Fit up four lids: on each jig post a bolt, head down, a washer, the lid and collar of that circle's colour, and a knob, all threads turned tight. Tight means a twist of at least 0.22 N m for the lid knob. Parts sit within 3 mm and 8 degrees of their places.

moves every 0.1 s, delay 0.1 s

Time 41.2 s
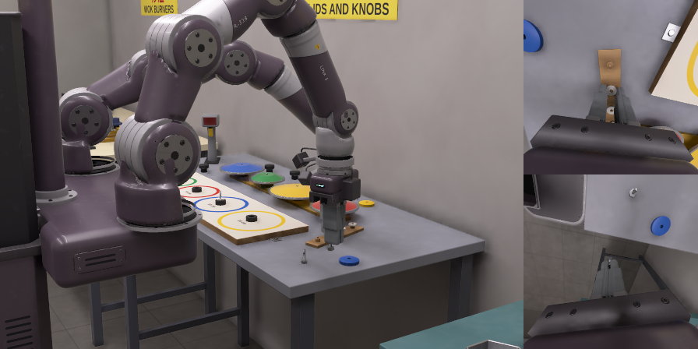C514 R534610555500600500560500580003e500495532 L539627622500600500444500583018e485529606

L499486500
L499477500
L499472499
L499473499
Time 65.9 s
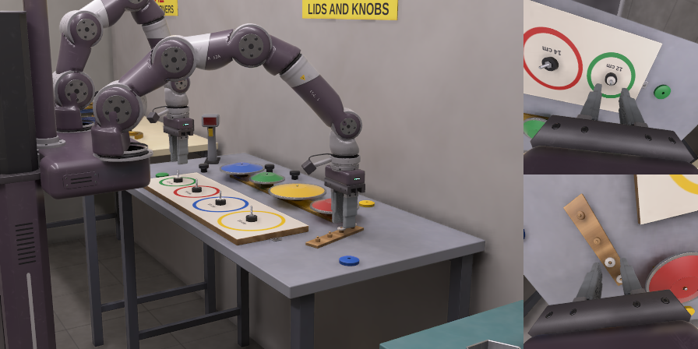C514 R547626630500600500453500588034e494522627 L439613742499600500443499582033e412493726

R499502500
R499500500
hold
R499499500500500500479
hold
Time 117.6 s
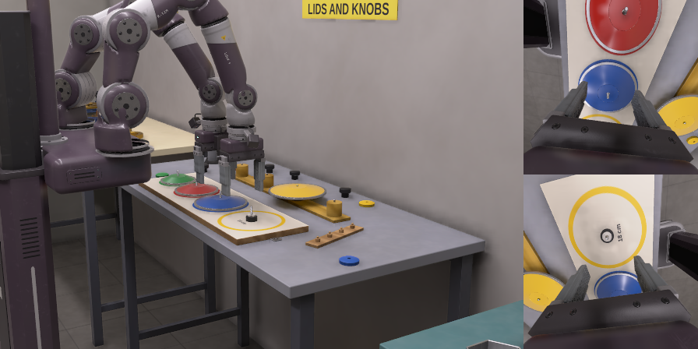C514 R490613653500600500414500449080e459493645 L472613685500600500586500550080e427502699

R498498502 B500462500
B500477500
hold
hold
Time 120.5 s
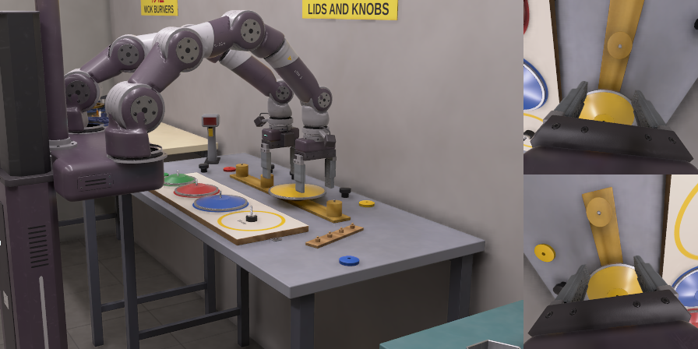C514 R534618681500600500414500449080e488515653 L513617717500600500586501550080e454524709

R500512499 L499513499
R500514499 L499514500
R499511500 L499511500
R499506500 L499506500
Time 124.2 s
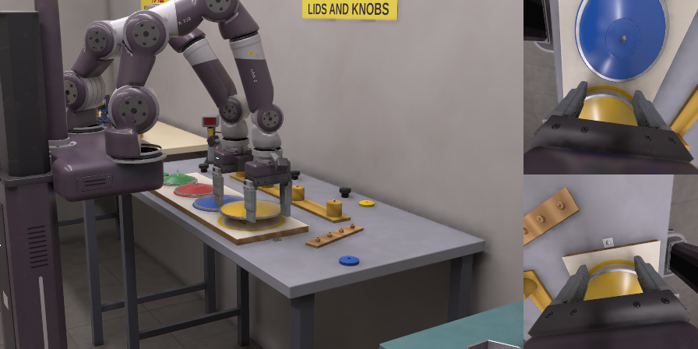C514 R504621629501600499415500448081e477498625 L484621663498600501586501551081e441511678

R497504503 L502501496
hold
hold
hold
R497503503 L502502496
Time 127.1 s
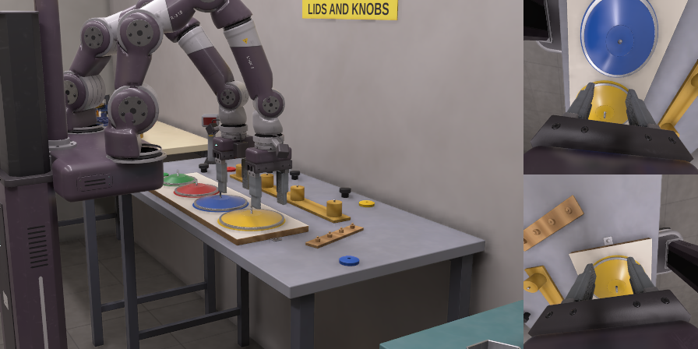C514 R504613628500600500414500449057e472493624 L483613664500600500586500550057e437505680

B510500500
B524499500
B538498500
B546497500
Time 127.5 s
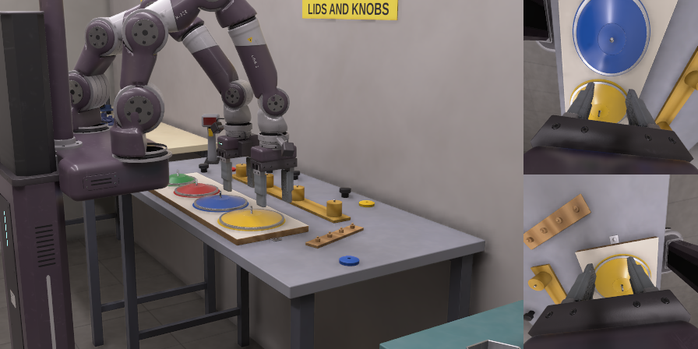C514 R509612631501600500414500449057e476493626 L488612667500600500586499550057e442505682

B545497500
B535498500
L496497499 B519499499
hold
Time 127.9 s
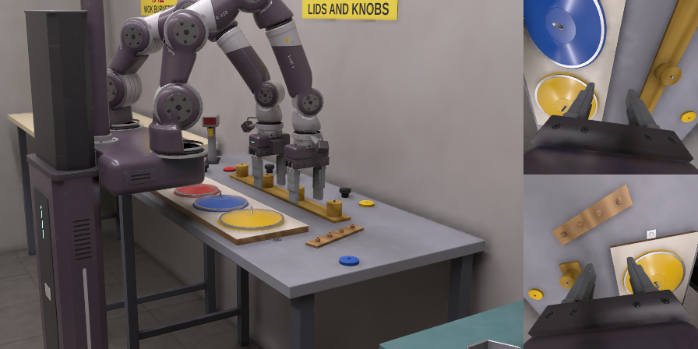C514 R527613640499600499414499449057e492493635 L506614676499600500586501550057e458506691

hold
hold
hold
hold
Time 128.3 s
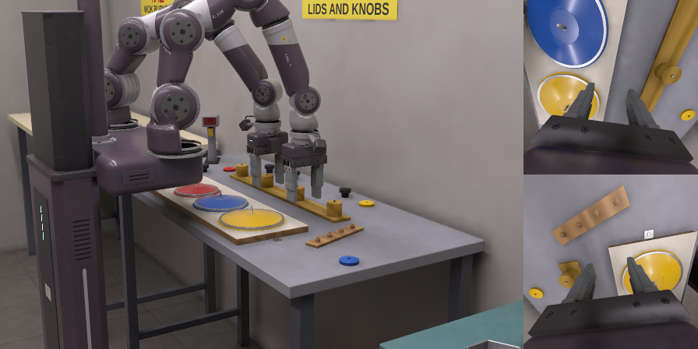C514 R525613639500600500414500449057e493493635 L504613675500600500587500550057e459505691

hold
hold
R499499500 L498499502
R503499503500502500500 L496499510500498500500
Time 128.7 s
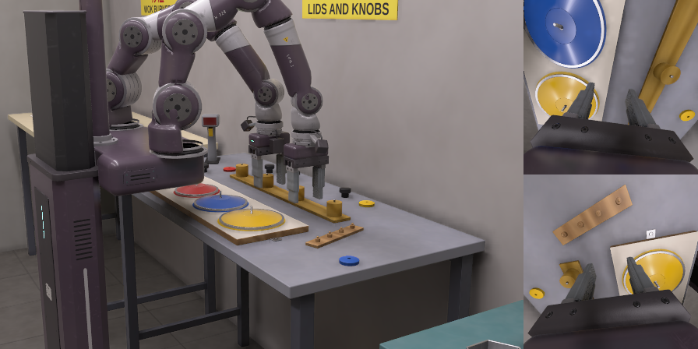C514 R526613640500600500414500449057e493493635 L505613676500600500586500550057e459505692

R508499506500505500500 L493499521500496500500
R512499509500508500500 L489499534500493500500
R516498511500510499500 L485499545500491500500
R518498513500511499500 L484499550500490500500
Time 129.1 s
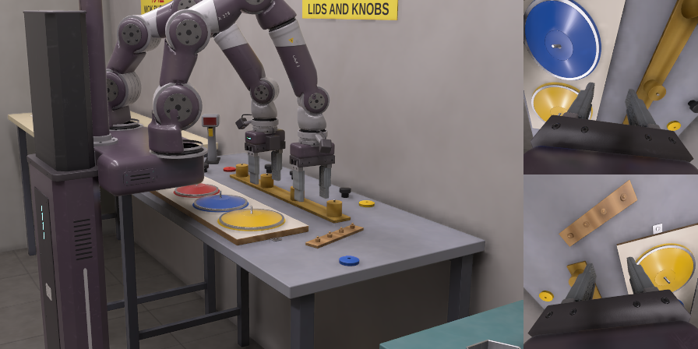C514 R530613643499600500410499457057e495495637 L501613687500600500582500557057e458503697

R519499514500511500500 L484499551501490500500
R519499515500512500500 L484500552501489500500
R519499515500512499500 L484500552501489500500
R518499517500512499500 L484499552501489500500
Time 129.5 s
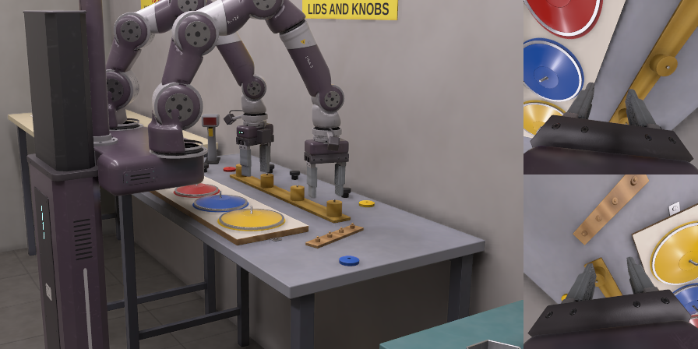C514 R539613649500600499403499474057e500497640 L495613710500600499572501570057e454499709

R518499518500512499500 L484499551501489500500
R518499519500512500500 L485499552501489500500
R518499520501513500500 L485499552501489501500
R518499521501513499500 L485500552501488501500
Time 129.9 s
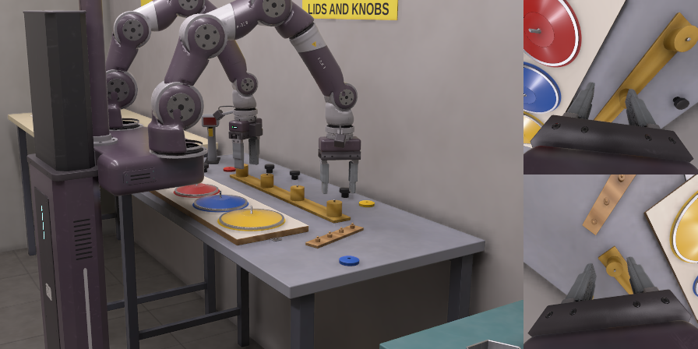C514 R548613657499600499400499493057e504501644 L488613732500600499559501581057e450498721

R518499522500513499500 L485500552501488500500
R518498524500513499500 L486499552501488500500
R518498525501514499500 L486499552501488500500
R517499527501514499500 L487499553501487500500
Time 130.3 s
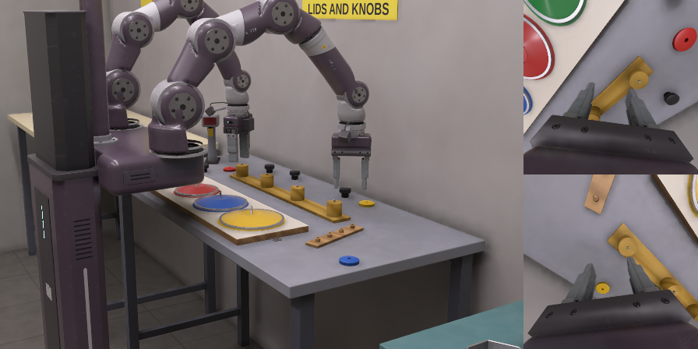C514 R556613668500600499401500514057e508506650 L482613754500600499543501590057e447498733

R517499528500514500500 L487500552501487501500
R517500529500515500500 L487500552501487501500
R516502531501515499500 L488501552501486500500
R515508530501514499500 L489507548501487500500
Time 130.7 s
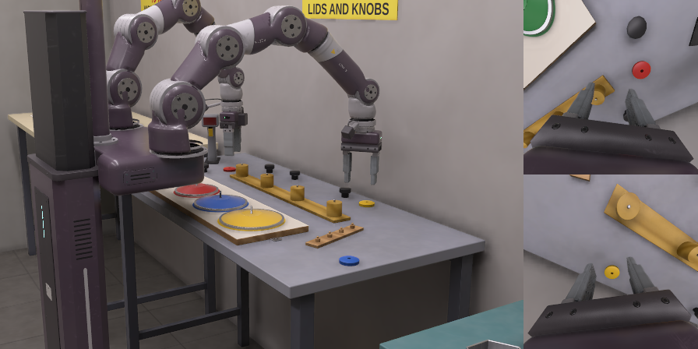C514 R564613681500600499407500536057e513513657 L477613777500600498525501597057e444502746

R513514527500512499500 L491513541501489500500
R508515517500507499500 L495514526501493500500
R503513507501503500500 L498512511
R500508500 L499507503
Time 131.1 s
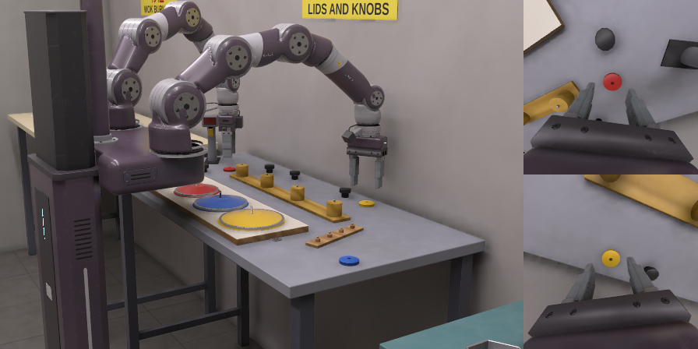C514 R569619691500600498413501549057e517523663 L474619792500600498511502599057e443509757

R499504498 L499503500
R499501499
L500500499
hold
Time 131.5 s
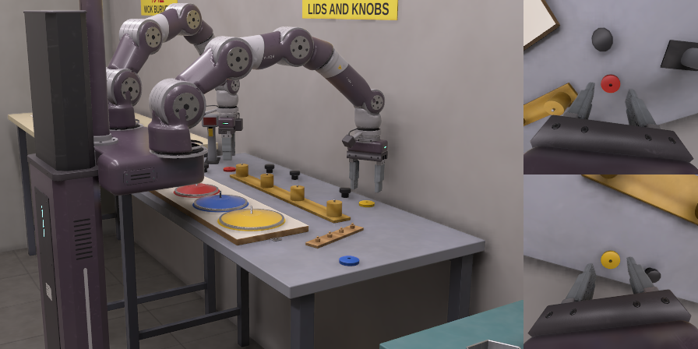C514 R569621691500600499413500550057e517525664 L473620792500600499511501599057e443510758

hold
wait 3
R500499498 L500499499
hold
hold
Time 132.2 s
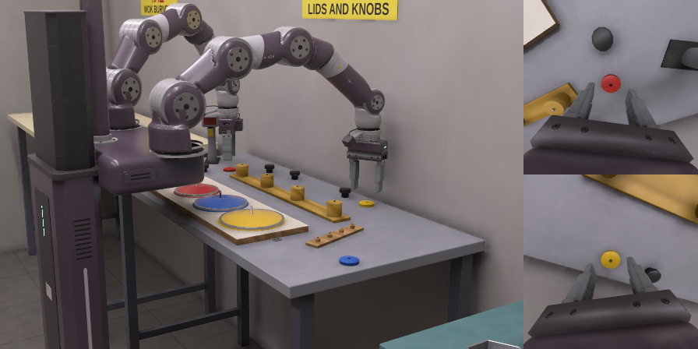C514 R569621691500600499413500550057e517525663 L474620792500600499511501599057e443510757

L499499499500499500500
hold
R499504500 L499504499
R499513500500499499500 L499512499
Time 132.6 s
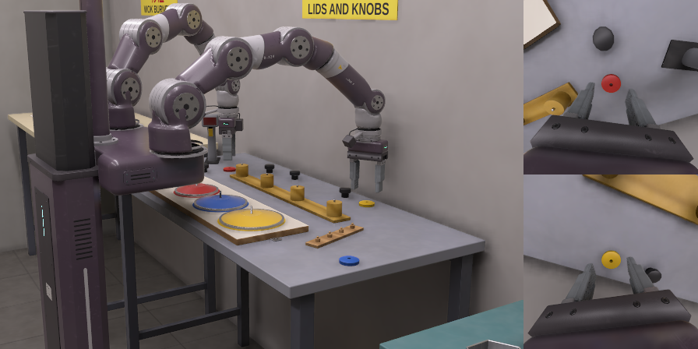C514 R569621690500600499413500550057e517525663 L474620792500600499510501599057e443510757

R500519500 L500518500
R500519500 L500519500
R499515500 L499515499
R499508500 L499507499501500500500
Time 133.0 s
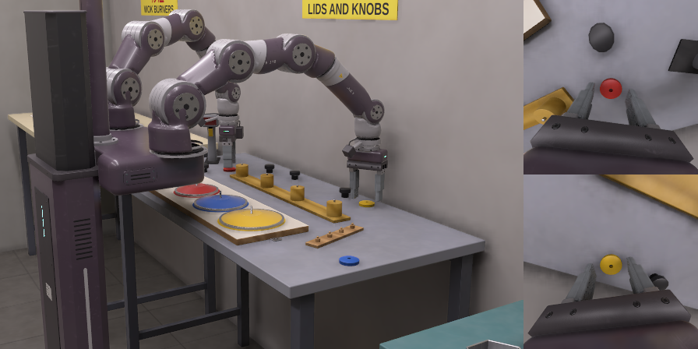C514 R569628691500600499413501549057e519530664 L474628792500600499510501599057e445515760

R499503499 L499502500
hold
L500499499500500500500
R500499499500500500479 L500499499500500500479
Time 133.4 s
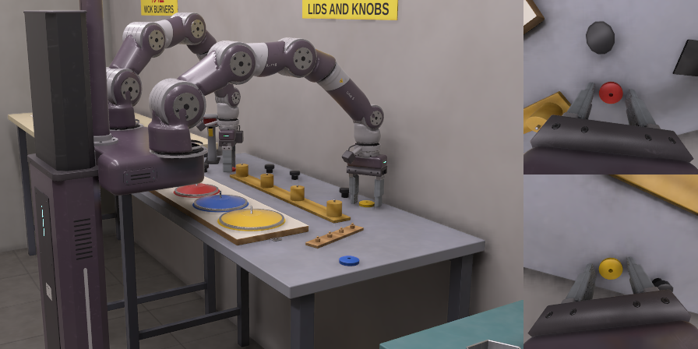C514 R569631691501600499413501549057e519531665 L473630792500600500510500599057e446517760

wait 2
R499499500
hold
R499497499501500500494 L499497500500500500494
R499492499 L499492500
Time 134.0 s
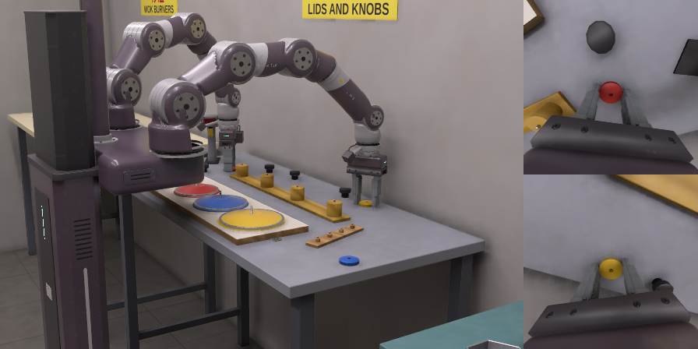C514 R569631691500600499413501549041e519531665 L474630792500600500510500599041e446517760

R499477499500500500500 L499477499
R499462499 L499463499
R498460499 L499461499
R499468499 L499469499
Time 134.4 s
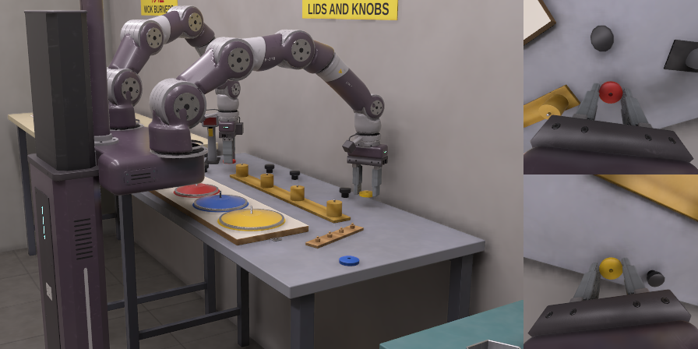C514 R569621691501600500413501549041e517525663 L474621792500600500510500599041e444511757

R500482500 L500483499
R500494500
L500499500
R499499499
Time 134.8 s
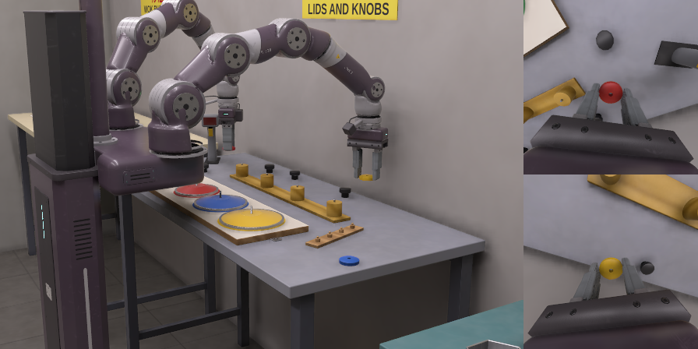C514 R569613691500600500413501549041e516520663 L473613792500600499510501599041e442506755

B499500500
B491501500
B477504500
B463506501
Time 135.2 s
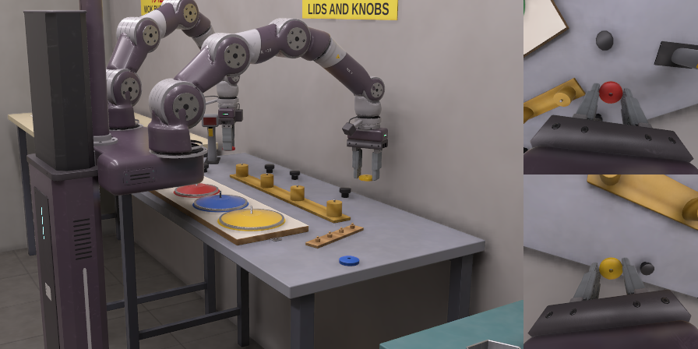C514 R568613690500600499413500549041e514520662 L473613792499600499510501599041e440506754

B453507501
B447508501
B449508500
B457507500
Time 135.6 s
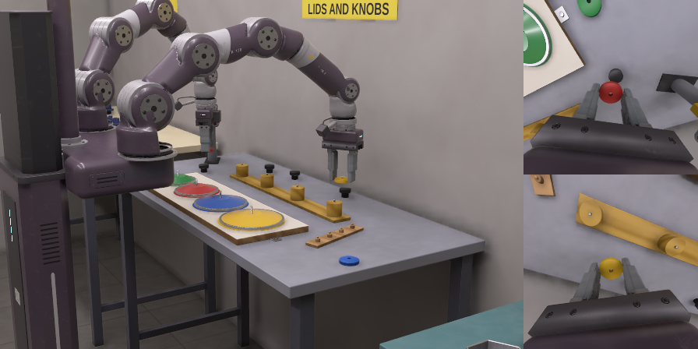C514 R549613682501600500413501549041e496519654 L453612784500600500510500599041e422505746

B469505501
B485502501
hold
hold
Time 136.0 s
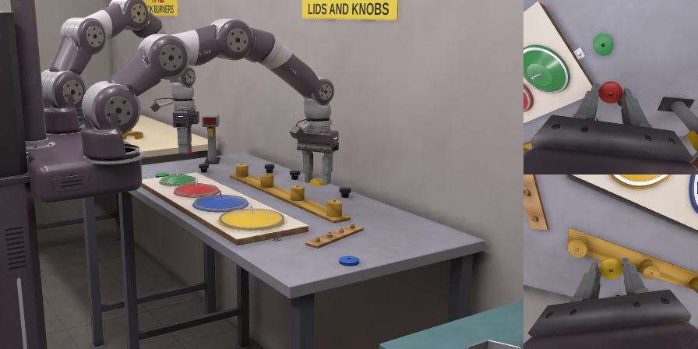C514 R535612677501600500413501549041e483520649 L440612778500600500510500599041e409506741

hold
hold
hold
hold
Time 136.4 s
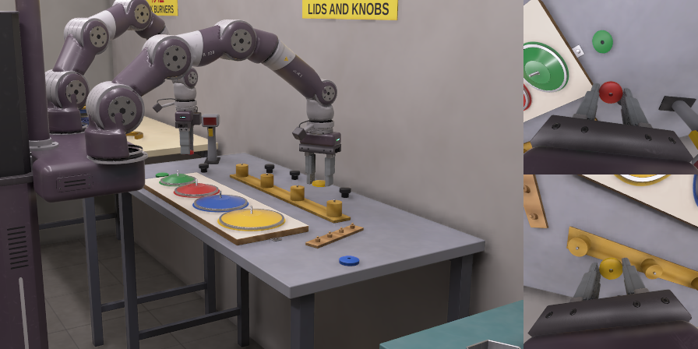C514 R537613677500600500413500549041e483520649 L441613779500600499510501599041e409506741

hold
R492500494500502500500 L502499488500499500500
R483499488500504500500 L504499475500498500500
R474498481500506500500 L507498461500498500500
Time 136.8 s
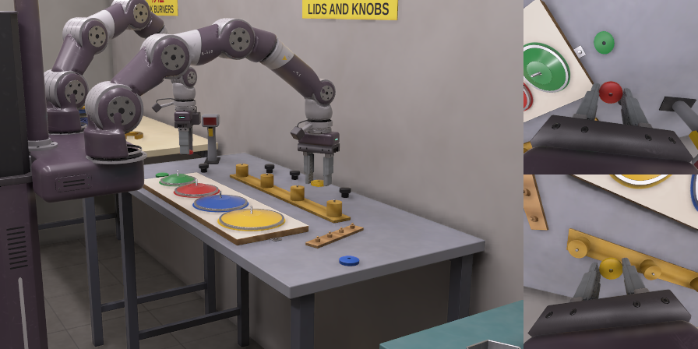C514 R535613677500600499413501550041e483519649 L441613777500600499509501600041e409505740

R467499476500508500500 L510499451500497500500
R465499474500509501500 L511499446500496500500
R464499474500509501500 L511499445499496500500
R464499474500509501500 L511500446499496500500
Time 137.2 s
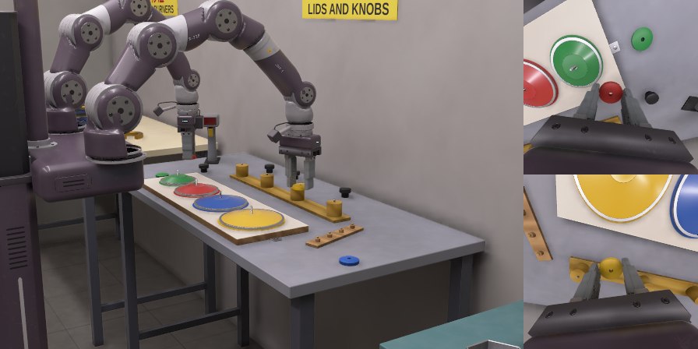C514 R522613667501600500419501559041e476508643 L445613757499600501504499600041e412501729

R463499474500509501500 L511500445499496500500
R463500474499510501500 L511499444499497499500
R464500474499509501500 L510500445498497499500
R466502476500508501500 L510502449498496500500
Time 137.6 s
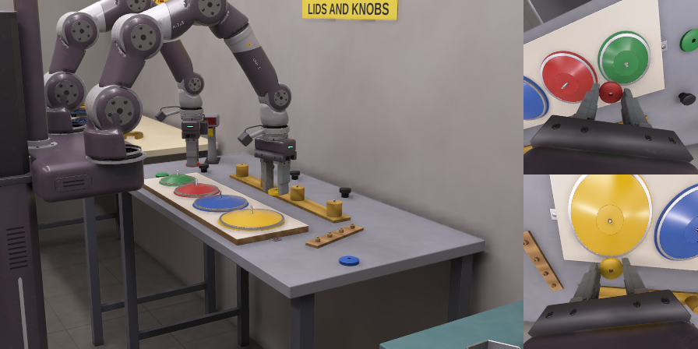C514 R507613655501600500429500570041e467500637 L451613733499600501499499600041e415498716

R470504479500508500500 L509503455499497500500
R480505486500505500500 L506504470499498500500
R489505493500502501500 L503504484
R495504498499501501500 L501503494
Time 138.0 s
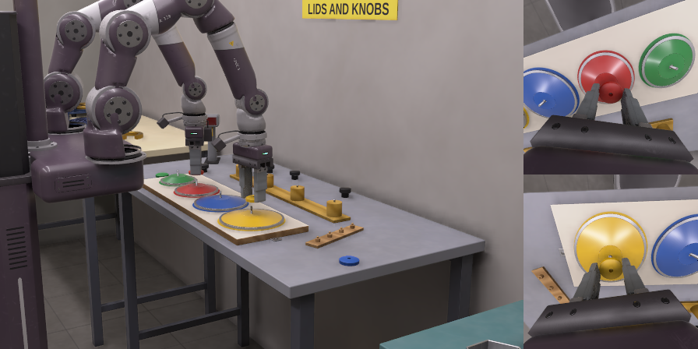C514 R495615646501600500436500577041e462496633 L454614715499600500494500600041e418498707

L500502499
hold
R499499499
hold
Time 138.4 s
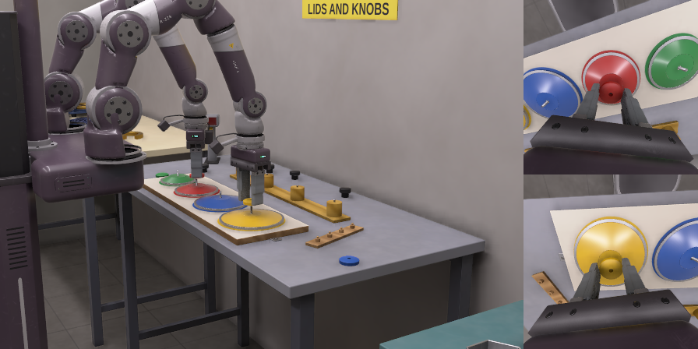C514 R494616646500600499437500578041e463497633 L455616713499600500494500600041e419499706

hold
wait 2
R499499501
L499500500
hold
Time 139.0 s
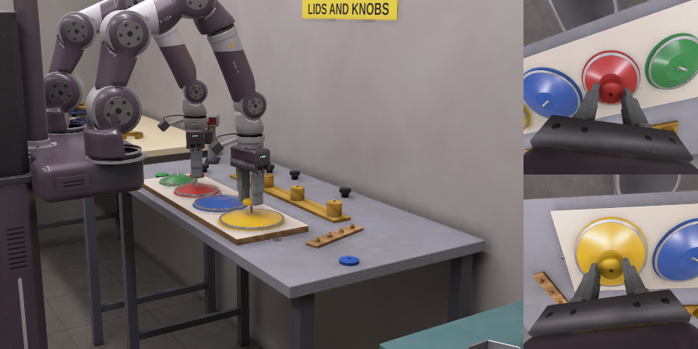C514 R493616646500600499437500578041e463497633 L455616713499600500494500600041e419499706

hold
hold
R499500500 L499500500
R499502499 L498502500
R499504499501499499500 L498503500
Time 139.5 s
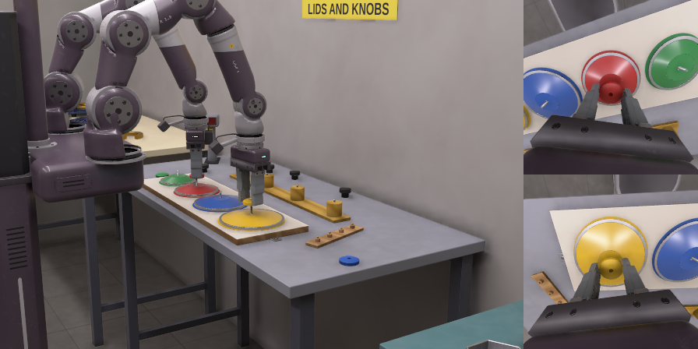C514 R493616646500600499437500578041e463497633 L455616713499600500494500600041e419499706

R499504500 L499504500
R499504500500500500500 L499505500
R499505500 L499505500500500499500
R499505500 L499505500
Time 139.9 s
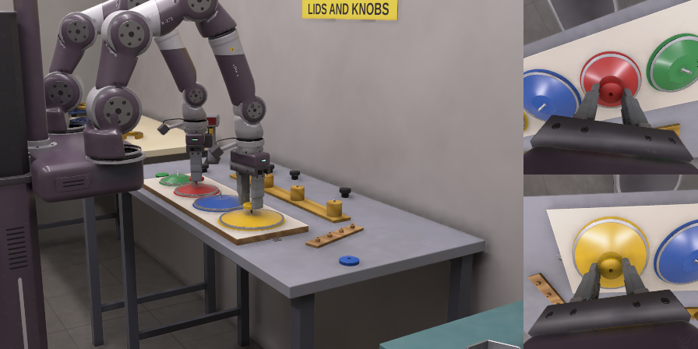C514 R494619646500600500436500577041e464498634 L455618713499600500494500600041e420500707

R499505499 L499505500
R499504499 L499504500
R499504500 L499504500
R499503500 L499503500
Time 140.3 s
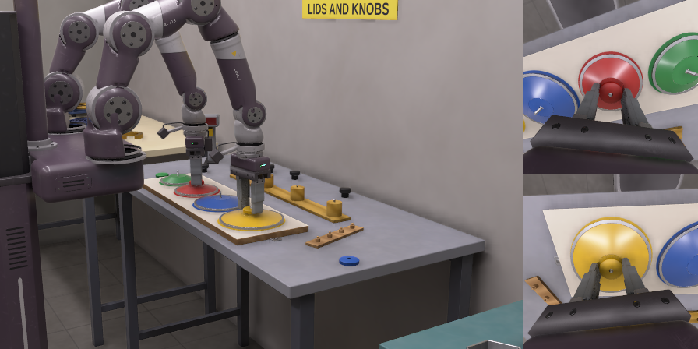C514 R493621646500600500436500577041e466500634 L455621713500600500494500600041e422502707

R500501500
hold
R499499500
hold
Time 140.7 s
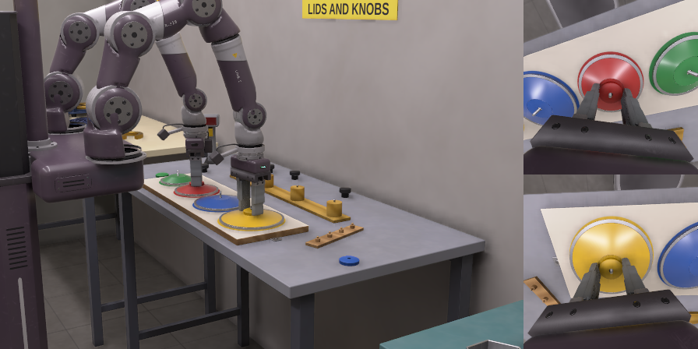C514 R494622646500600500436500577041e466501634 L455621713500600500494500600041e422503707

R499499500500500500514 L499500500500500500514
hold
hold
hold
R499495500 L499494500
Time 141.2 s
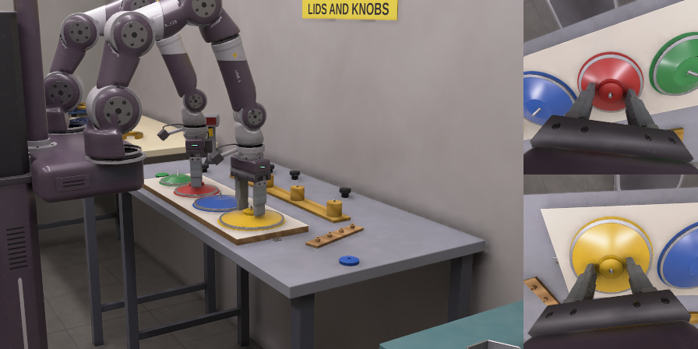C514 R494622646500600500436500577055e466501634 L455622713500600500494500600055e422503707

R499486500 L499486500
R503481496500501500500 L496481504500497500500
R509480487500502500503 L492481512500493500503
R516484479500503500500 L489486520500488500500
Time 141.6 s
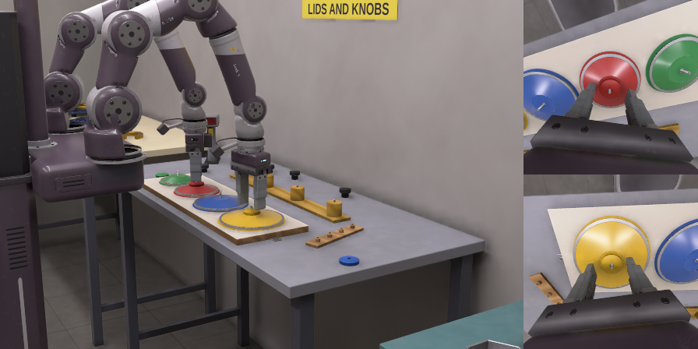C514 R494617645500600500437500578055e464498633 L454617714500600500492500600055e419499707

R522492473500505500500 L485493527501484500500
R526497469499506500500 L483497531501482500500
R527498468499505500500 L482499531500482500500
R526499468499505500500 L482499531500482501500
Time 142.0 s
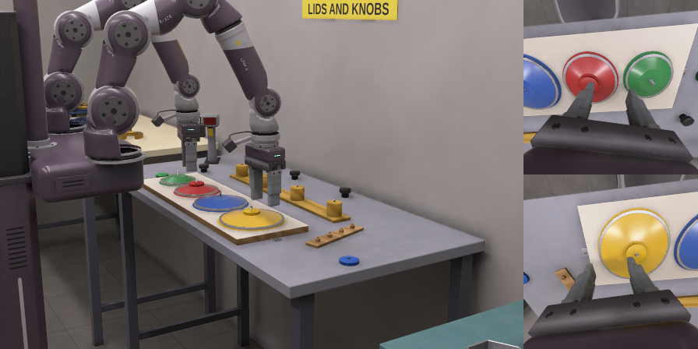C514 R504613634500600501443499582058e466497626 L448613725500600500470500595058e414496712

R526499468499505499500 L482499532501482501500
R526500467499505499500 L482500532501481500500
R526500467499506499500 L481500532500481500500
R526500468499506499500 L481500532500482500500
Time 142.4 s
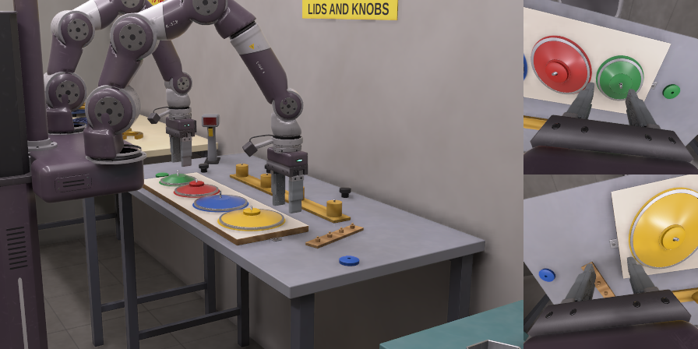C514 R516613620500600500449499586058e473500618 L441613739500600499445501583058e409496720

R527499468499505499500 L482500532501482501500
R527499468500505500500 L482500532501481501500
R526500468500506500500 L482499531501481500500
R526500468499506499500 L482500532501482500500
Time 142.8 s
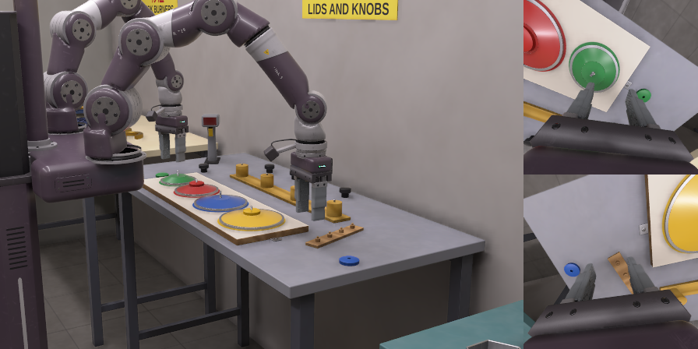C514 R528613606499600501456499590058e479506610 L433613753500600499424501564058e405497728

R527500467499505499500 L482500533501482500500
R526504469499505499500 L483504531501482501500
R524512471499505499500 L484511529500483501500
R518516478499504499500 L487515523500487500500
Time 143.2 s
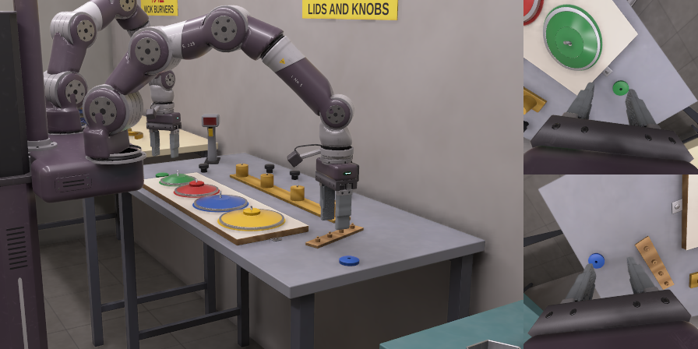C514 R540614592500600500464500593058e486514603 L425614766500600499409500541058e401499735

R510515488 L493514512501493500500
R504511495 L497510505
R501506498 L498506502
R499503500
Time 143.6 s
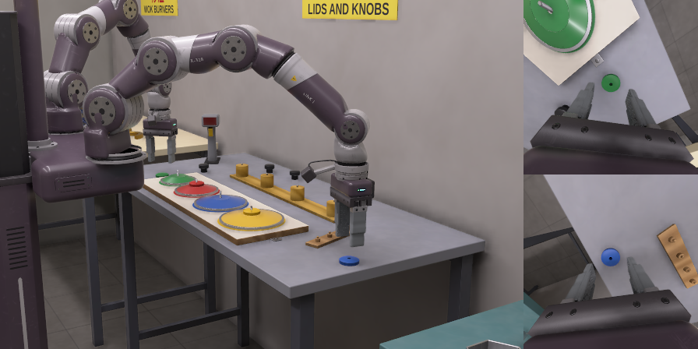C514 R546620586500600500467500595058e490522599 L422619773500600499404500529058e401503741

L499501500
hold
hold
hold
